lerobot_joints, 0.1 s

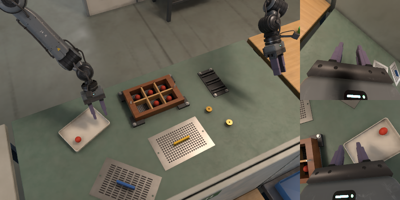R joints 36 88 -93 117 2 -30 -91, 364 -432 75, 57 0 -82, 0 -100 0, 39. L joints 20 66 -39 112 -24 -39 -67, 564 349 208, 77 -4 -64, 25 -90 35, 42. Torso joints 577. Base. Camera 994 -465 1087, -50 22 -84, 41 91 0
{"right_j1.pos": 36.2, "right_j2.pos": 87.6, "right_j3.pos": -93.3, "right_j4.pos": 117.3, "right_j5.pos": 2.0, "right_j6.pos": -29.7, "right_j7.pos": -90.8, "right_grip.pos": 42, "left_j1.pos": 20.0, "left_j2.pos": 66.5, "left_j3.pos": -38.9, "left_j4.pos": 112.5, "left_j5.pos": -23.9, "left_j6.pos": -39.1, "left_j7.pos": -67.3, "left_grip.pos": 44, "t1.pos": 576.5, "forward.pos": 0.0, "left.pos": 0.0, "turn_left.pos": 0.0}

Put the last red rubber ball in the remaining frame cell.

{"right_j1.pos": 33.0, "right_j2.pos": 88.9, "right_j3.pos": -94.6, "right_j4.pos": 109.5, "right_j5.pos": 13.8, "right_j6.pos": -19.9, "right_j7.pos": -94.5, "right_grip.pos": 42, "left_j1.pos": 20.0, "left_j2.pos": 66.5, "left_j3.pos": -38.9, "left_j4.pos": 112.5, "left_j5.pos": -23.9, "left_j6.pos": -39.2, "left_j7.pos": -67.3, "left_grip.pos": 44, "t1.pos": 576.5, "forward.pos": 0.0, "left.pos": 0.0, "turn_left.pos": 0.0}
